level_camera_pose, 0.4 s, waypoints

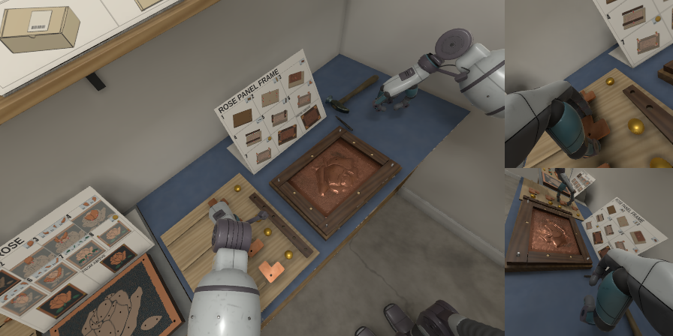R 396 703 643, 0 100 0, -100 0 1, 11, tips 24 36 133, 26 81 135, 8 54 93. L -205 773 262, -1 100 2, 64 2 -77, 55, tips 21 -18 153, 30 -93 154, 6 -93 154. Base. Camera 1607, -14 84 53, 99 16 0
R599676411500600500400500501011t500500500i500500500m500500500 L449693315499600502564502423055t500500500i500500500m500500500 B500500500

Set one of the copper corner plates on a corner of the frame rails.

R599676411499600500400499501011 L450680316498600502563503422040t501481497i500512498m500506499
